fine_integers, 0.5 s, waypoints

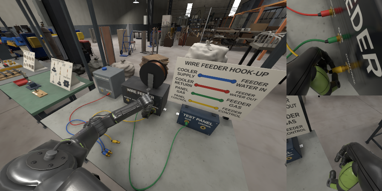R 408 -310 250, 24 44 -87, 70 -70 -16, 12, tips 17 27 106, 17 67 108, 6 43 74, -10 40 66, -21 39 60. L 570 210 45, 48 -49 -73, 6 -81 58, 3, tips 17 -33 106, 18 -58 108, 7 -45 63, -10 -43 56, -22 -42 51. Base. Camera 98 39 599, 70 37 -61, 47 -88 0
40805,-30986,24999,-25598,-10016,-5588,1235,1703,2745,10643,1739,6659,10777,637,4302,7367,-978,4019,6601,-2149,3868,5966,56986,20968,4535,24657,2771,6121,284,1663,-3335,10639,1831,-5771,10813,668,-4468,6285,-1042,-4284,5577,-2203,-4209,5051,0,0,0

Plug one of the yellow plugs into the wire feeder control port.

40600,-30976,25074,-25611,-10027,-5589,1236,1703,2750,10643,1691,6643,10772,637,4306,7381,-986,4060,6545,-2101,3891,5978,58547,20879,4687,24649,2775,6130,0,1956,-4986,9686,2225,-4040,9766,669,-4530,6223,-1019,-4253,5609,-2154,-4186,5073,4,13,2
